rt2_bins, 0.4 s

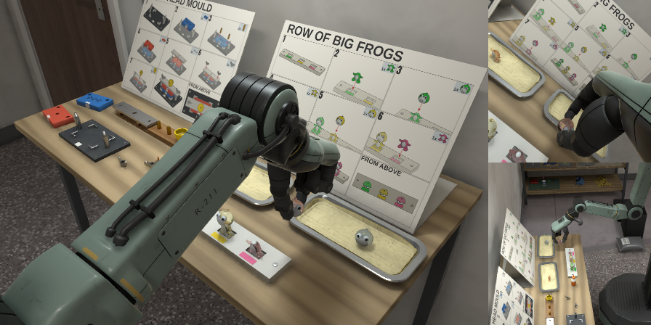R 583 128 99, 0 0 -100, 97 23 0, 11, tips 20 34 148, 21 76 150, 8 54 76, -13 51 67. Camera 197 -237 551, 50 65 -57, 77 -63 -3

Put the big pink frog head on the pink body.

0 94 140 124 128 128 45 255 128 128 128 128 128 128 128 128 128 128 128 128
